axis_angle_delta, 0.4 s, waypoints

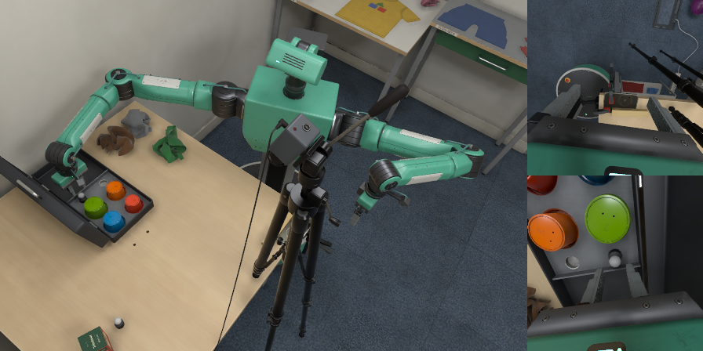R 484 -695 97, -1 0 -100, 92 -38 -1, 36. L 408 318 291, -1 0 -100, 89 -46 0, 110. Base. Camera 1177 27 1418, -58 -4 -81, -22 97 11

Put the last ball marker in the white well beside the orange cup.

right position: 1.1 3.7 0.7; rotation: 0.05 -0.30 -0.95 4.2; gripper: 3.9
left position: 0.0 0.0 0.0
base: 0.0 0.0 0.0
